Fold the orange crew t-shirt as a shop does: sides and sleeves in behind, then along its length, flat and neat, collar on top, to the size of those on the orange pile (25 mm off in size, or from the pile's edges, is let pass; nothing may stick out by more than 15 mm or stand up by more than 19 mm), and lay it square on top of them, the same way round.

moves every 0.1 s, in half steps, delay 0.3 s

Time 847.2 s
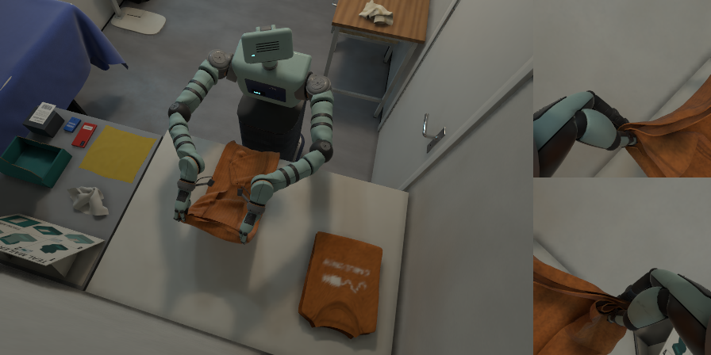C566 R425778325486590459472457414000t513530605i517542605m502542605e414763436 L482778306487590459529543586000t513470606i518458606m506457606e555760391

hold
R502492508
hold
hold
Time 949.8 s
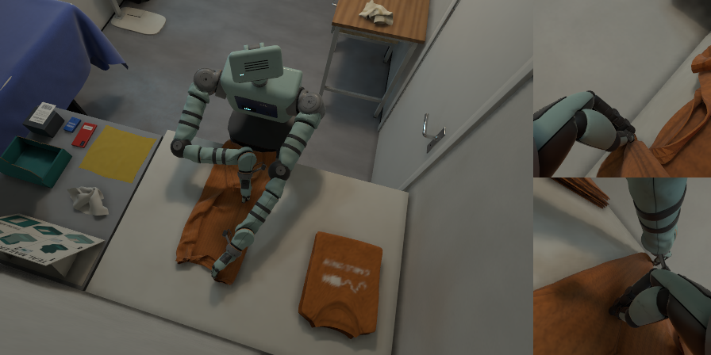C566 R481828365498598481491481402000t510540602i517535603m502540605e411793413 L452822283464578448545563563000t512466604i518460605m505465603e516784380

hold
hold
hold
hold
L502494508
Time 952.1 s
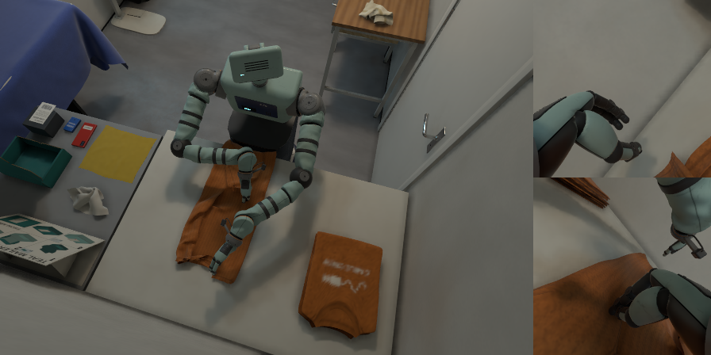C566 R481828365498598481491481402000t510540602i517535603m502540605e411793413 L456805289471582451542557571030t513482604i518439605m503439605e537781372

L506502545506500497500
L504506546505500499500
L504508546505500499500e517510503
L504506546504500498500e515506502
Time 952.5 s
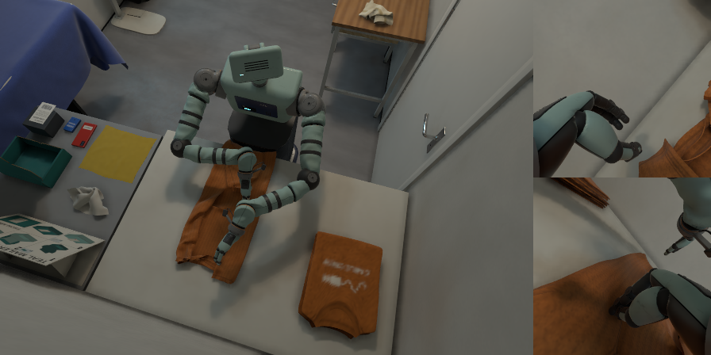C566 R481828365498598481491481402000t510540602i517535603m502540605e411793413 L460803298476585454540552575030t513482604i518439605m503439605e544784372

L505506544504500498500
L503502527504500498500
L501498510
hold
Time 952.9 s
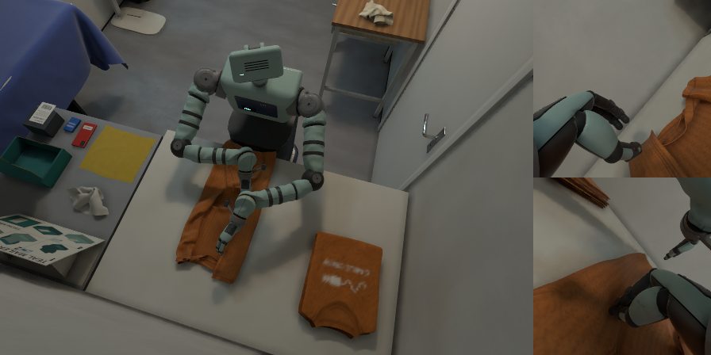C566 R481828365498598481491481402000t510540602i517535603m502540605e411793413 L461805307477587456540550577030t513482604i518439605m503439605e549786373

hold
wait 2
L497498501
hold
hold
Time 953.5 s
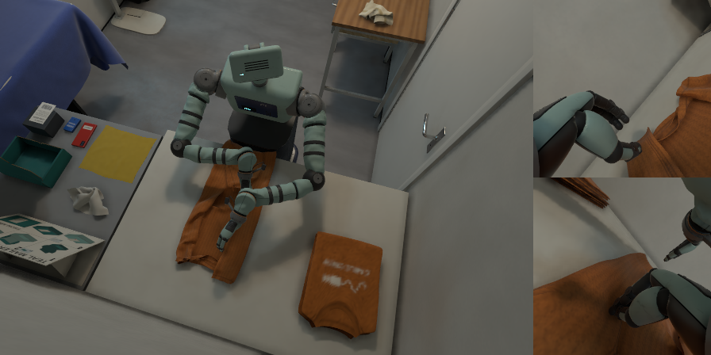C566 R481828365498598481491481402000t510540602i517535603m502540605e411793413 L461806310478588458541548578030t513482604i518439605m503439605e550787373

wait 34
R499482502
R497464501
R496454500497500501500
R493454500
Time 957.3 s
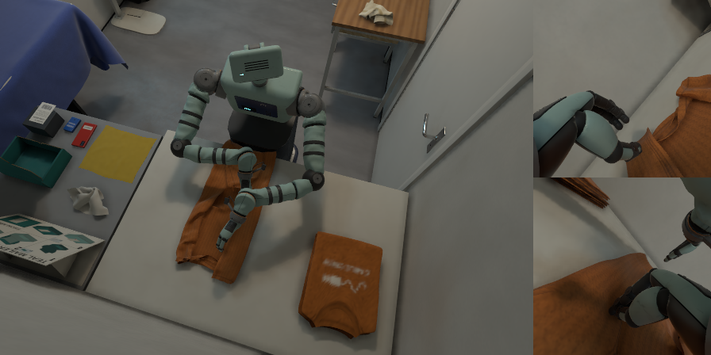C566 R481828365498598481491481402000t510540602i517535603m502540605e411793413 L461806310478588458541548578030t513482604i518439605m503439605e550787373

R472464496500502500500
R450476490503506499500t504511496i499494497m502496498
R441480487503506499500t503506498i500499500m502498499
R441480487503506499500t502500500i501503501m501499499e457480515
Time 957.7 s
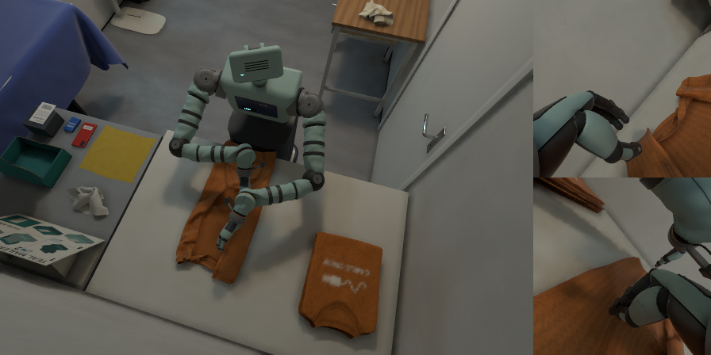C566 R480821365498598480492480402000t510540602i517535603m502540605e410789412 L461806310478588458541548578030t513482604i518439605m503439605e550787373

R442480488503508499500t501497501i502504502m501500500e459478516
R442480488504508500500m500499500
R441480487504506500500t501498500i501501501
R444482489502506501500
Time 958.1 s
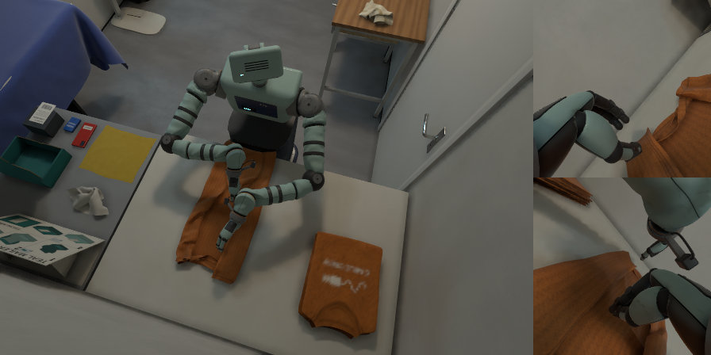C566 R470816362498598482488482402000t510540602i518537604m503542606e401785415 L461806310478588458541548578030t513482604i518439605m503439605e550787373

R467488493t500498500i501501500m500499499
R491494499500502500500
Rt500499500
hold
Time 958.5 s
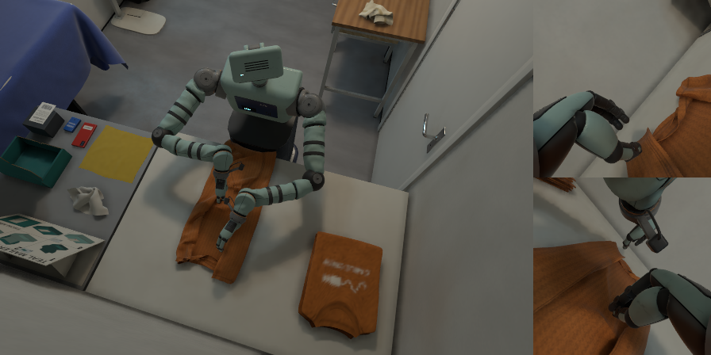C566 R457812359498599485483485403000t511539602i519540605m503542606e393781419 L461806310478588458541548578030t513482604i518439605m503439605e550787373

hold
hold
R501496503t500499500 L501494503
R501494503e499504495 Le498504496
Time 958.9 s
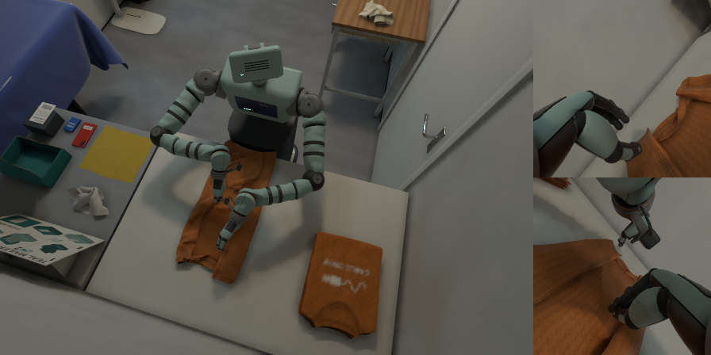C566 R454811358497599485482485403000t510538602i519538604m503542606e392781419 L461806310478588458541548578030t513482604i518439605m503439605e550787373

Re497508489 L501494503e499512490
Re497514485 Le499520486
R500494500e497516482 L500492500e498524483
Ri502504501e497518477 Le498528480
Rt499499500e496520475 Le498530476
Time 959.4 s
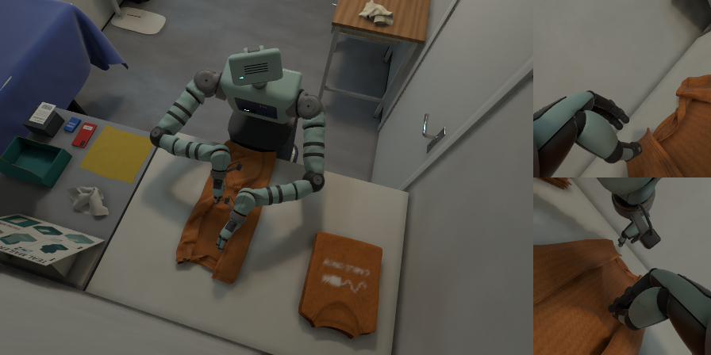C566 R454811359497599485482485403000t510538602i519538604m503542606e392782418 L461806310478588458541548578030t513482604i518439605m503439605e550788372

Re496518475 Le498532476
Re496516475 L501494503e495532476
R501494503e498514476 L501494503e494530478
R501496503e498514480 L500498504e493528480
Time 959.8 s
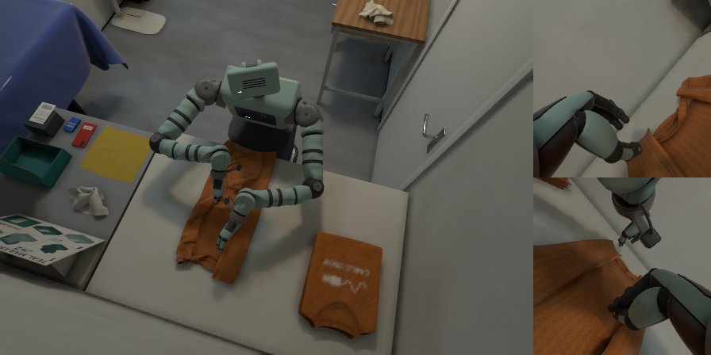C566 R454811358498599485482485403000t510538602i519538604m503542606e391785414 L461806310478588458541548578030t513482604i518439605m503439605e550795367

R501498503e498512483 Le494524483
Re498512487 L501496503
R501498503 L501498503
hold
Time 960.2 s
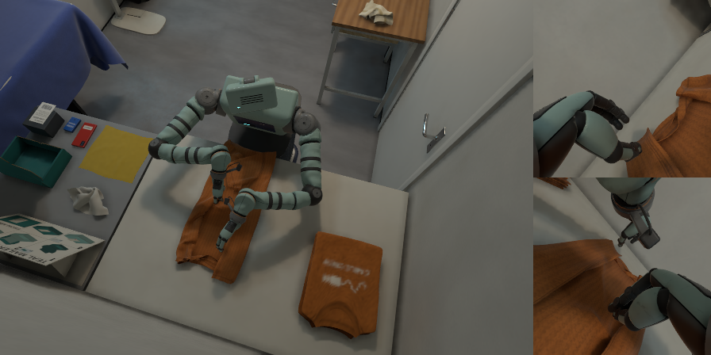C566 R454811358498599485482485403000t510538602i520538604m503542606e390788409 L461806310478588458541548578030t513482604i518439605m503439605e550801363

hold
hold
hold
hold
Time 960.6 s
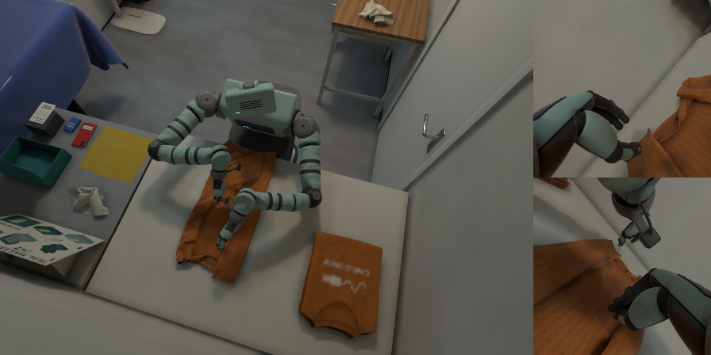C566 R454811358497599485482484403000t510538602i520538604m503542606e389788407 L461805310478588457541548578030t513482604i518439605m503439605e549803361

L499498502
L490502506501504498500e496492495
L472510512505510496500e492468491
L461518512510514494500e489444491
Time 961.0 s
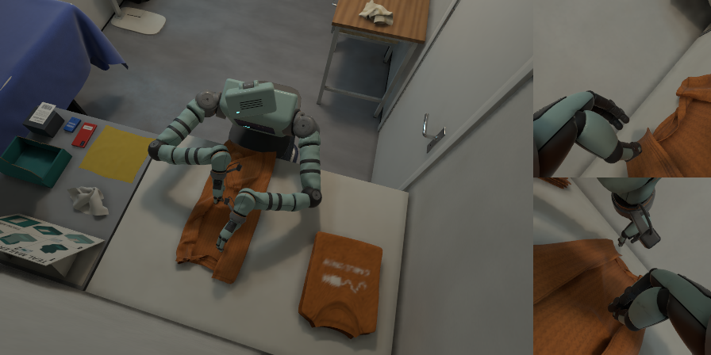C566 R454812358497599485482485403000t510538602i520538604m503542606e389789407 L461806310478588458541548578030t513482604i518439605m503439605e549803361

L468518507513514494500e491434495
L485512503509508496500e495446497
L497506501505504499500e497472498
hold
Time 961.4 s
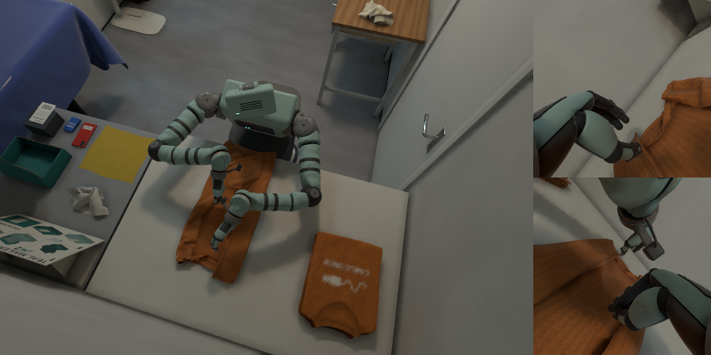C566 R454812358497599485482485403000t510538602i520538604m503542606e389789407 L455809312478590462547544577030t513482604i518439605m503439605e548796359

Ri501503501
L501496503
hold
hold
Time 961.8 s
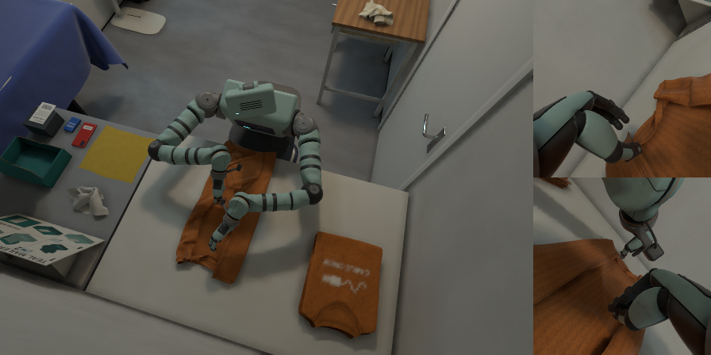C566 R454812358497599485482485403000t510538602i520538604m503542606e389789407 L453811312478592468551539577030t513482604i518439605m503439605e548789359

R509516508503500499500 L499502502t500499500i500503500m500502500
R518534513504500500500 L496506502501498498500t500496500i500506500m500505500
R523540513504500500500 L494510503
R523538513504500500500 L494508503503500499500t500496500i500506500m500505500
R521532512 L495510501504500498500t500496500i500506500m500505500
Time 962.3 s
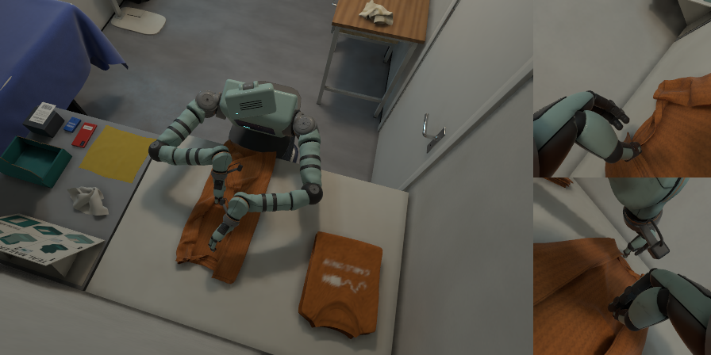C566 R455814359498599486481486403000t510538602i520538604m503542606e390789406 L453812312479592468551539577029t513482604i518440606m503440605e548789359

R519522511503498499500 L495512501504500498500i500506500m500505500
R517518510 L495514501t499496500i500506500m500505500
R516518509503500499500 L495514501504500498500t499496500i500506500m500505500
R510516506 L494520499505500496500t500496500i500506500m500505500
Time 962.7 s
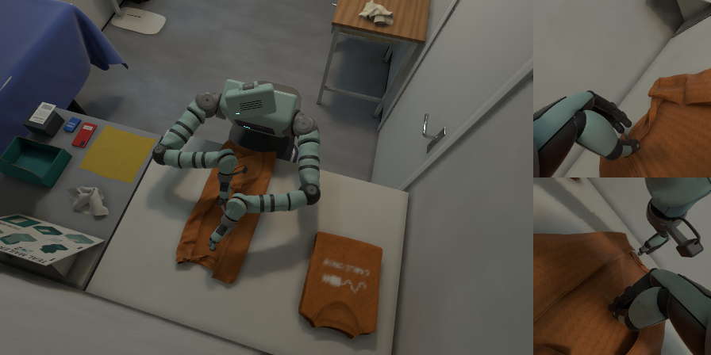C566 R460823361497599489482489402000t510538602i520538604m503542606e393793404 L452815312480593470551536578017t513477604i518448606m503447605e546790359

R502512504 L492524498505500496500t500496500i500506499m500505500
R501506503i500502501 L495516501t500496500m500505500
R501500503 L499504502t500496500m500505500
Rt501507497i499493497m500495498 Lt500495500
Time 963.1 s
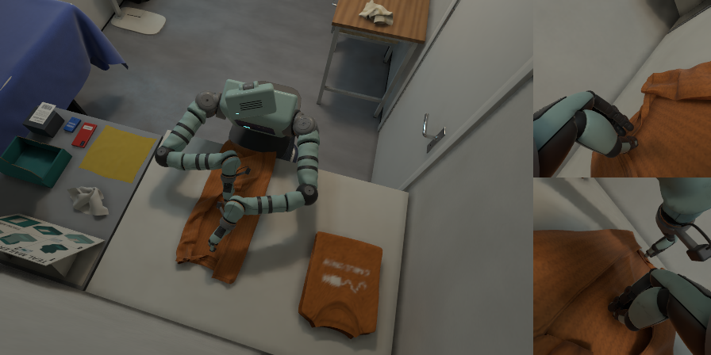C566 R462827362498600491482490402000t510538602i520539604m503542606e395795403 L450819311482595473552532579007t513473604i518455606m503452605e543791359

Rt503515493i497487493m501492496 Lt500495500
Rt503518492i496486493m501491496 L501496503t500495500
Rt503517492m502492496
R501498503i499489494 Lt501492497i499505498m500503498
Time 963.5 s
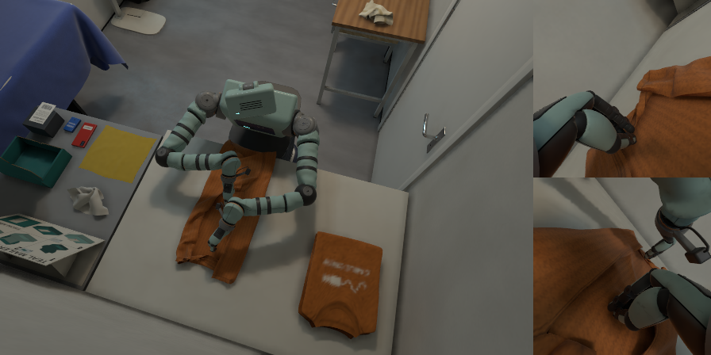C566 R462828362498600490482490402000t511539601i521537604m502541605e395796403 L450821311483595474552531579000t513468604i518458605m503458605e542792359

R499500502i499488493 Lt502484493i498511496m501506497
R499502502t505516492 Lt502483492i498512495
Lt501493497i500507497m500502499
R501502503t505516493m503491495 Lt501499500i502504499m500500501
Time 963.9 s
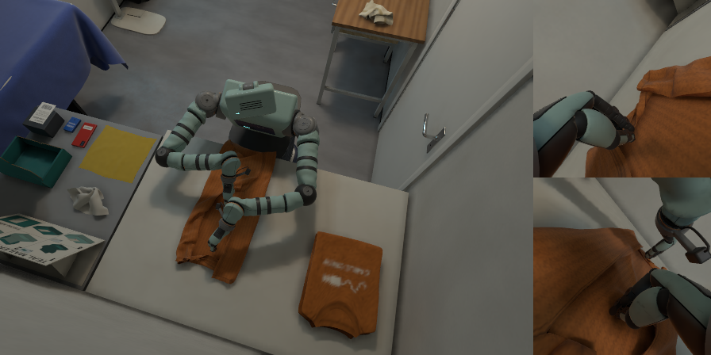C566 R462828362498600491482490402000t510541601i517535603m501541606e395796403 L450821311483595474552531579000t513465604i518457605m503459605e542792359

Ri498489494 Lt501499499i503503499m500499500
Li500502499
Rt505516492
hold
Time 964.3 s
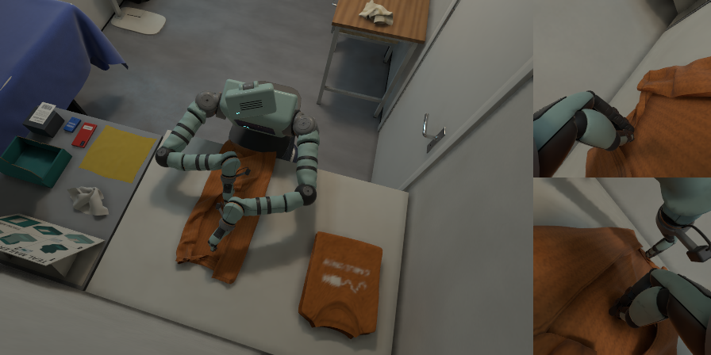C566 R462828362498600490482490402000t510541601i517534602m502541605e395797404 L450821311483595474552531579000t512465604i518458606m503460605e542792359

hold
R502500504499500497500
Li501500500m500501500
R502502501 L499502502t501497499
L495514497503500499500
R501500503 L493522489
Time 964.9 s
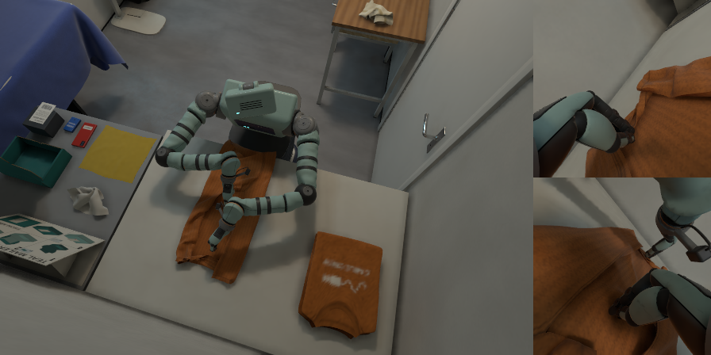C566 R462828362498599490482490402000t510542602i517535603m502541605e394797404 L450821311483595474552531579000t512467604i517460605m504459604e542792359

L490522481503500499500i500499500
L492516477
L492506477
L492498477
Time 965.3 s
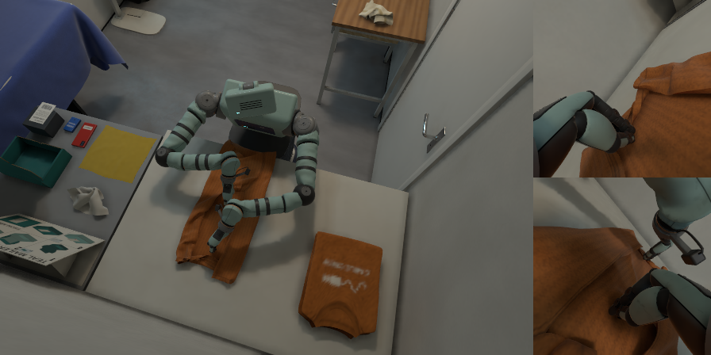C566 R462828362499599490482490402000t510542602i517535603m502541605e394797404 L448824310483595475553530580000t512467604i518460605m504460604e540794359

L494494478t500497499
L495492481497500501500t501488496i499505498m500504499
L495488481496500502500t503480491i498511494m500507497
R501502503 L495486481494500503500t503477489i498513493m501508496
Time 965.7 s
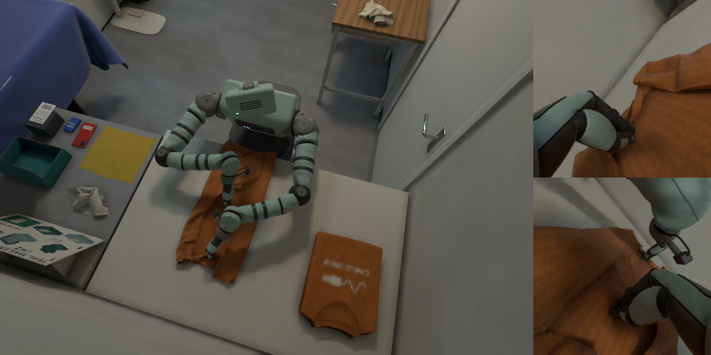C566 R462828362499599490482490402000t511542602i517535603m502541605e394797404 L446827304484596476553529580000t512467604i518460605m504460604e536795360

L495486481494500503500m501507496
L495488481493500505500i498511494
L495492481493500505500t505480491i498512493
L495494481494500503500
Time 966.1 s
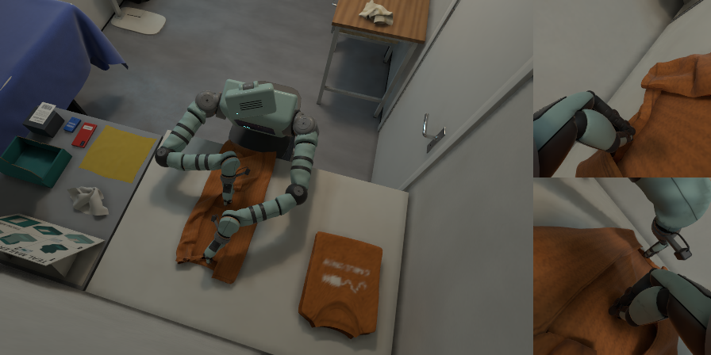C566 R462828362499599490482490402000t511542602i517535603m502541605e394797404 L445826300483595474552531579000t511464603i518462604m503462604e533794360

L496496479494500503500i498513494
L496498479495500504500
L494498478495500504500
L492498477494500503500t503491496i499505497m500502498
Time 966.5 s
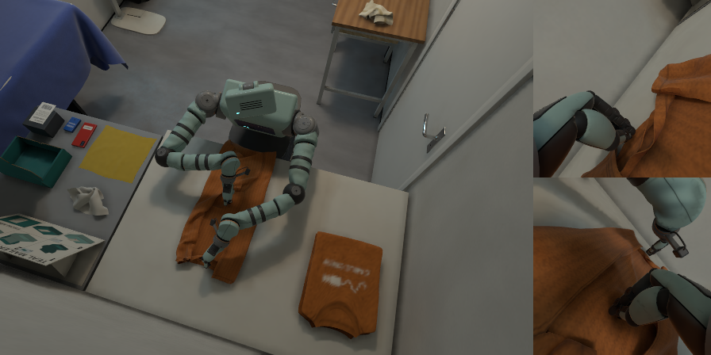C566 R462828362499599490482490402000t511542602i517535603m502541605e394797404 L443824294480593469552537577000t511461602i518462604m503461605e530794361

L492500477494500503500t502496498i500501499m500500499
L494500478493500505500t501501500i501499501m500499500
L495496481493500505500i501500500
L499486486
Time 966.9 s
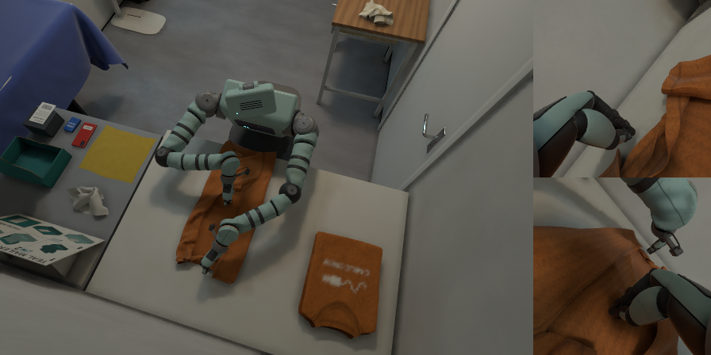C566 R462828362499599490482490402000t511542602i517535603m502541605e394797404 L442824289477591466551541576000t511461603i518461604m503460605e526795362

L500472496496500502500
L503464502
L503460502e493476500
L507464511503498499500
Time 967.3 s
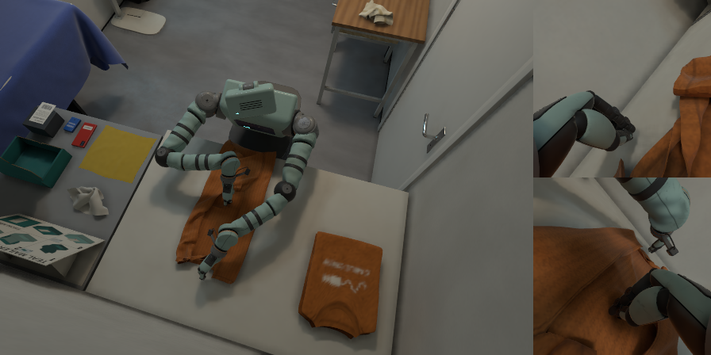C566 R462828362499599490482490402000t511542602i517535603m502541605e394797404 L440823283475589462550545574000t511463603i519458605m503458605e521795363

L518472524504496498500
L528478532504496498500i500501500m499500500
L528480535503494499500t500500499
L528480535504494498500
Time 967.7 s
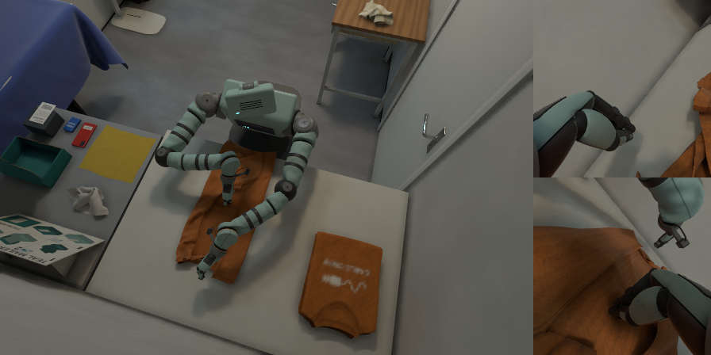C566 R462828362499599490482490402000t511542602i517535603m502541605e394797404 L441816284474589462549546574000t511463603i519458605m503458605e523790363

L528480535504496498500
L527480534504496498500m501500500
L527480534506494497500m501501500
L527480534506494497500
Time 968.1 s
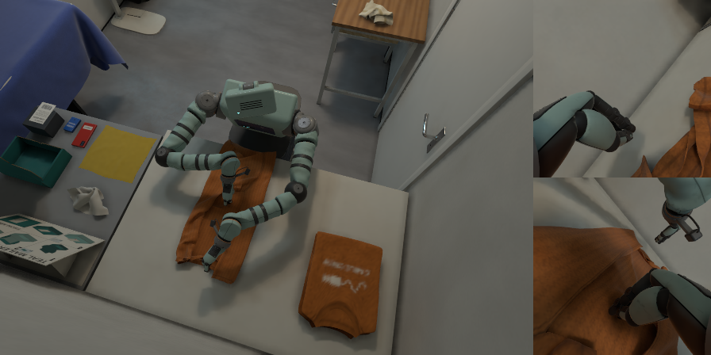C566 R462828362499599490482490402000t511542602i517535603m502541605e394797404 L446812290477590462547544577000t511463603i519458606m502458605e533789360

L527480534504496498500
L519484527504496498500t500499500
L508490514i499501499m500501499
hold
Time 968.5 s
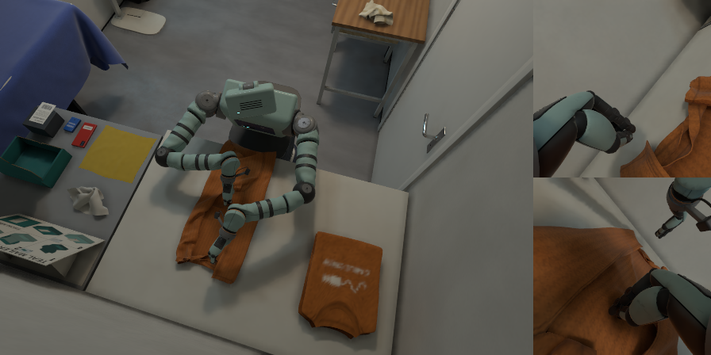C566 R462828362499599490482490402000t511542602i517535603m502541605e394797404 L453808298480591464544541580000t511464602i519458605m503458606e541787359

hold
Li500501500
hold
hold
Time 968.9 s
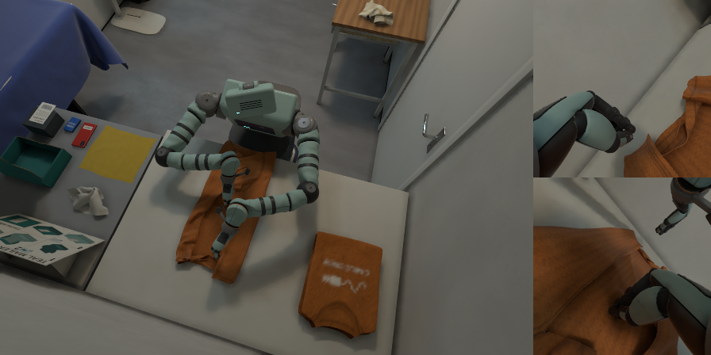C566 R462828362499599490482490402000t511542602i517535603m502541605e394797404 L455806301482592465543539581000t511464603i519459605m503459605e543786359

hold
hold
hold
Li499502499
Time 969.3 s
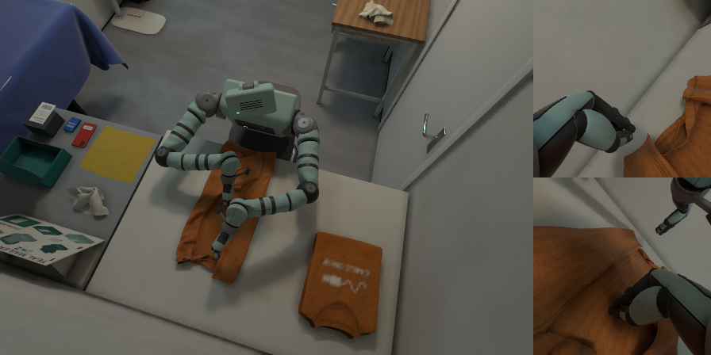C566 R462828362499599490482490402000t511542602i517535603m502541605e394797404 L455806301482592466543539582000t511464603i519458605m503459605e543786359

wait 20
Li500501500
hold
hold
Li500502499
hold
hold
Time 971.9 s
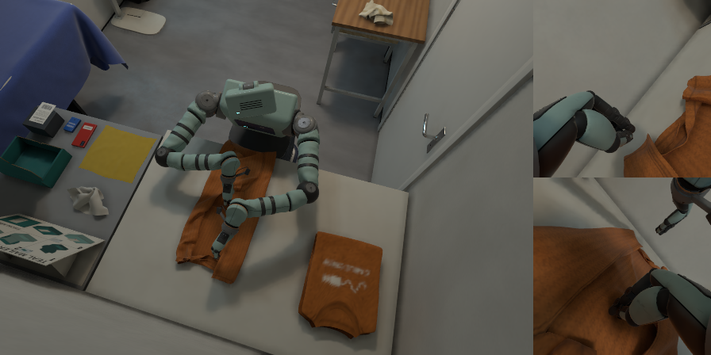C566 R462828362499599490482490402000t511542602i517535603m502541605e394797404 L455806301482592466543539582000t511464603i519458606m503459605e543786359

Lt500499500
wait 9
Li499502500
hold
Lt500499500
hold
hold
hold
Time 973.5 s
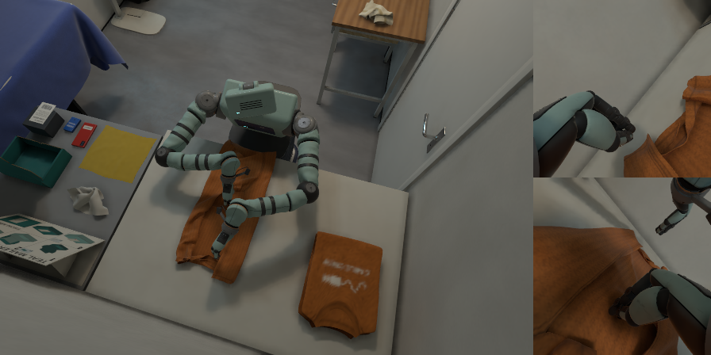C566 R462828362499599490482490402000t511542602i517535603m502541605e394797404 L455806301482592466543539582000t511464603i519458605m503459605e543786359

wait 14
Li499503499
hold
hold
hold
Li500502499
hold
hold
hold
hold
hold
hold
hold
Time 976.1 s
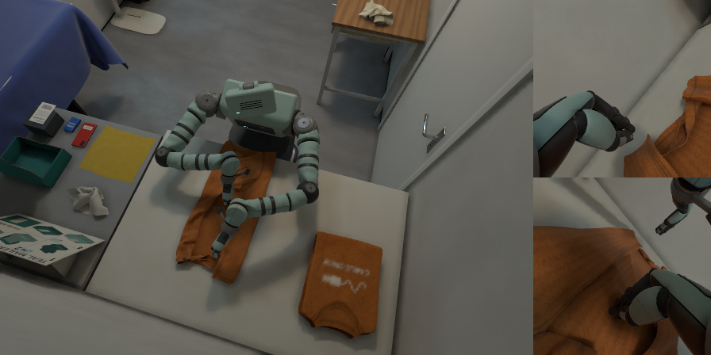C566 R462828362499599490482490402000t511542602i517535603m502541605e394797404 L455806301482592466543539582000t511464603i519458605m503459605e543786359

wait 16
L492508507495500504500t500501500i500499500m500499500
L482520511490500506500t499512501i501489502m499489501
L480524511488500505500t499523501i501478501m500478501
L480524511487500506500t500525501i500479500m501478500
L479524513487502506500i499482499m501483499e490524501
L480524511490502506500t501509500
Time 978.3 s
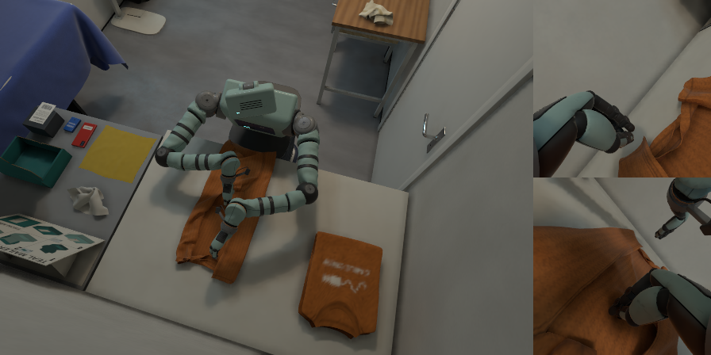C566 R462828362499599490482490402000t511542602i517535603m502541605e394797404 L453808302480590462542543580000t511465603i519456606m503456605e543788359

L480524511489500507500t501503500i499495500
L480526511489500507500t501501500
L481528505491500504500t501500500
L484532500495500501500
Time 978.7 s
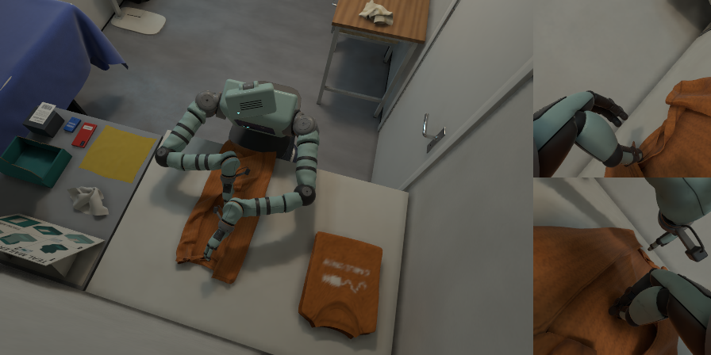C566 R462828362499599490482490402000t511542602i517535603m502541605e394797404 L448815304475585454540552575044t511490604i518432606m503433605e541794359

L489526491t501499500i500501499
L490516485499500502500
L489508482
L489500482
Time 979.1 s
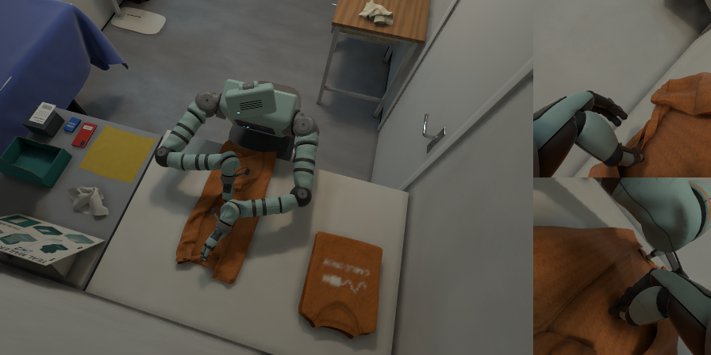C566 R462828362499599490482490402000t511542602i517535603m502541605e394797404 L444822304473582449539558572046t512490604i518431606m503432605e538800360

L492496482
L492496482e477490503
L489496482e475488504
L491496483
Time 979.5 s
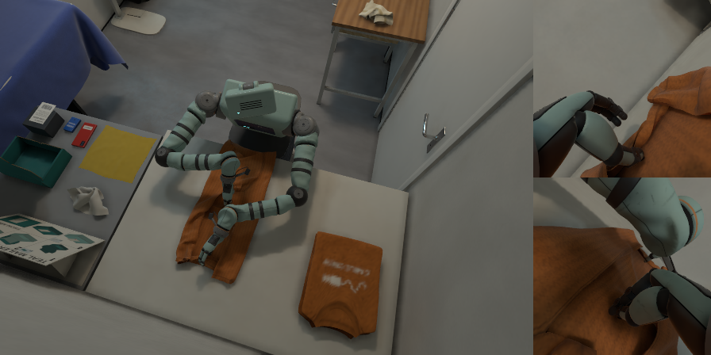C566 R462828362499599490482490402000t511542602i517535603m502541605e394797404 L441824300472582449538558572044t512489604i518432605m503432605e534801361

L496496491
hold
hold
hold
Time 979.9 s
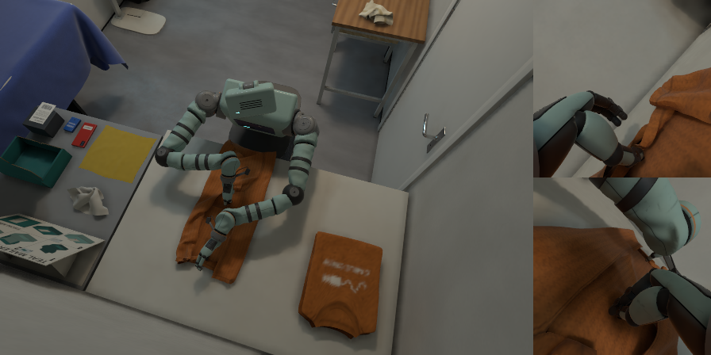C566 R462828362499599490482490402000t511542602i517535603m502541605e394797404 L439824295472582449538558572044t512489604i518432605m503432605e530799362

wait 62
L501498503t500498500i500502500m500502500
L501500503498498499500t500495500i500505500m500505500
L501500503
L502500504500500500500t500495500i500505500m500505500
L502500504t500496500i500504500m500505500
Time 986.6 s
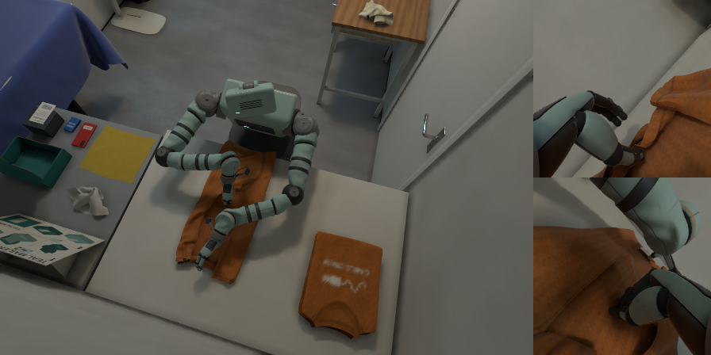C566 R462828362499599490482490402000t511542602i517535603m502541605e394797404 L439823295473581449538558572043t512489604i518433605m503433605e530799362

L502500504t500496500i500504500m500505500
L502500504t500496500i500504500m500505500
L502500504t500496500i500504500m500505500
L502500504t500496500i500504500m500505500
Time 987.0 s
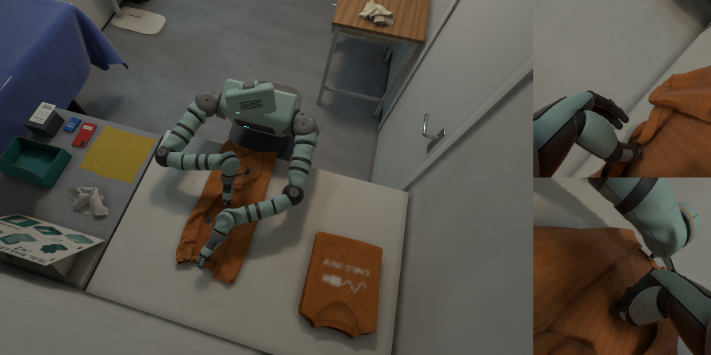C566 R462828362499599490482490402000t511542602i517535603m502541605e394797404 L439824296473581448538558572031t512483604i518439605m503439605e530800362

L502500504t500496500i500504500m500505500
L502500504t500496500i500504500m500505500
L502500504t500496500i500504500m500505500
L501500505t500496500i500504500m500505500
